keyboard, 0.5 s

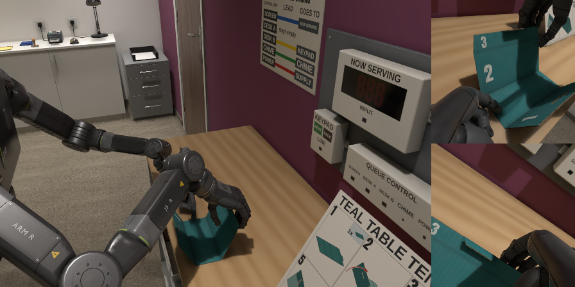R 13 600 718, -2 100 6, 97 0 24, 34, tips 15 22 124, 21 71 125, 4 72 125, -13 72 122, -28 74 109. L -134 675 837, -18 69 -70, -98 -12 14, 68, tips 15 12 123, 15 -98 126, 6 -43 74, -10 -40 67, -21 -39 60. Base. Camera 695, -1 46 89, 100 3 0

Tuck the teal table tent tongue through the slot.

R> a76 r5 s21 l2 x1 L> x1
